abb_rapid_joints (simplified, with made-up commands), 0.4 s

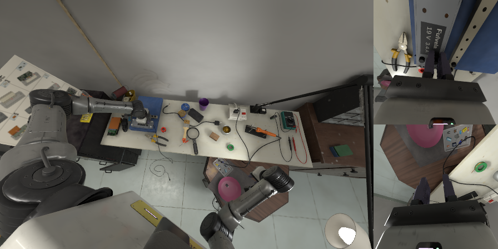R joints 3 -9 15 114 -11 -115 2, 384 -276 168, 0 0 -100, 35 94 0, 30. L joints 38 68 -85 96 63 -50 -28, 354 449 78, 0 0 -100, 90 44 0, 11. Torso joints 493. Base. Head 32 68. Camera 208 30 867, 32 20 -93, 53 -85 0
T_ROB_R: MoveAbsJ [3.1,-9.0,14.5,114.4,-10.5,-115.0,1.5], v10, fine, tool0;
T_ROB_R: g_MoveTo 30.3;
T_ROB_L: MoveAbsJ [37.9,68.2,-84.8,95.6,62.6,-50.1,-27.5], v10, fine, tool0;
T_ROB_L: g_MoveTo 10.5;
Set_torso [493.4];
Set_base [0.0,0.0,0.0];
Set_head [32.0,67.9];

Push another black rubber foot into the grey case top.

T_ROB_R: MoveAbsJ [3.2,-9.0,14.5,114.5,-10.5,-115.0,1.5], v10, fine, tool0;
T_ROB_L: MoveAbsJ [38.1,68.6,-84.6,96.2,62.5,-50.5,-27.3], v10, fine, tool0;
T_ROB_L: g_MoveTo 0.0;
Set_head [31.9,67.9];
